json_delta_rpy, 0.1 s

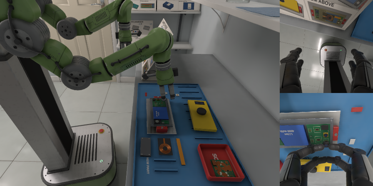R 513 -203 56, 21 -5 -98, 23 97 0, 9, tips 18 -12 131, 18 13 131, -18 6 130, -18 -6 130. L 372 122 125, 0 0 -100, 0 -100 0, 126, tips 18 74 147, 18 -74 147, -18 -74 147, -18 74 147. Base. Camera 288 -692 465, 16 79 -59, 98 -20 0

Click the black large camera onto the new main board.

{"right": {"position": {"x": -0.3, "y": -0.1, "z": -3.4}, "rotation": {"roll": 0.0, "pitch": 0.0, "yaw": 0.3}, "grip": 0.00}}
